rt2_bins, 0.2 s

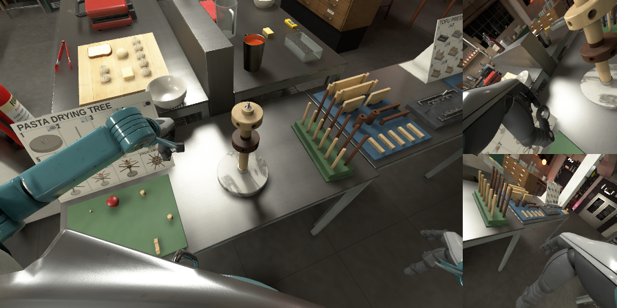R 329 -378 194, 8 15 -99, 87 -50 0, 96, tips 15 -12 123, 21 106 124, 4 106 125. L 422 291 253, 1 0 -100, -97 -24 -1, 16, tips 17 -23 106, 18 -64 107, 6 -44 67. Base. Camera 89 20 769, 56 16 -81, 27 -96 0

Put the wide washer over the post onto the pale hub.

0 128 128 128 128 128 128 0 128 128 128 128 128 128 128 128 128 145 102 148 129 128 119 221 127 127 128 128 129 129 128 128 128 128 128 128
